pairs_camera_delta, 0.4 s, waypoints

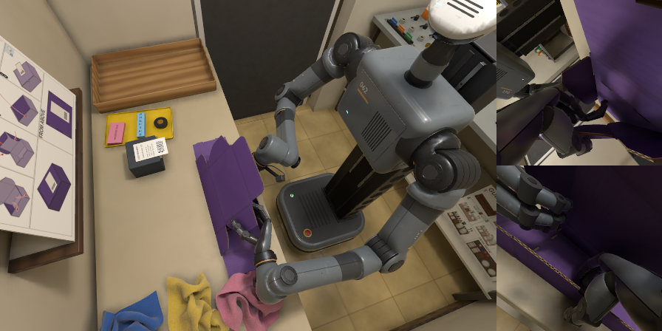R -21 82 913, -1 47 88, -94 29 -17, 56, tips 17 10 124, 27 84 124, 6 81 124, -15 77 121. L -20 158 780, -76 -56 33, -64 55 -54, 37, tips 17 -18 124, 26 -72 125, 6 -72 124, -15 -72 121. Base. Camera 857, 4 -49 -87

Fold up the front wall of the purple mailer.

R: position x=+1 y=+3 z=+7 rotation rx=+0.9 ry=+1.0 rz=-0.7 grip=-1 thumb thumb_x=+0 thumb_y=+0 thumb_z=+0 index index_x=+0 index_y=-2 index_z=+1 middle middle_x=+0 middle_y=+1 middle_z=+0 ring ring_x=+0 ring_y=+0 ring_z=+0 | L: position x=-1 y=+1 z=+0 rotation rx=+0.1 ry=+0.1 rz=-0.1 grip=-5 thumb thumb_x=+1 thumb_y=-6 thumb_z=-1 index index_x=+0 index_y=+0 index_z=+0 middle middle_x=+0 middle_y=+0 middle_z=+0 ring ring_x=+0 ring_y=+0 ring_z=+0 | base forward=+0 left=+0 turn_left=+0.0
